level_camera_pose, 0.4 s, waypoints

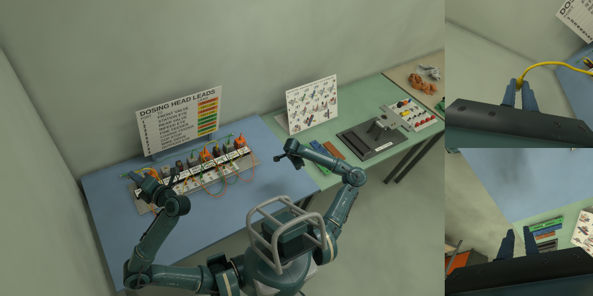R 462 1244 919, 38 91 16, -37 -1 93, 20. L -237 872 574, -76 20 61, 30 95 6, 13. Base. Camera 1451, 5 77 63, 100 -7 0
R616811480538591516463499593020 L441718393424520561530595506013 B500500500

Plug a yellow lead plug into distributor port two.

R615811480 L459748404441537571562578511011
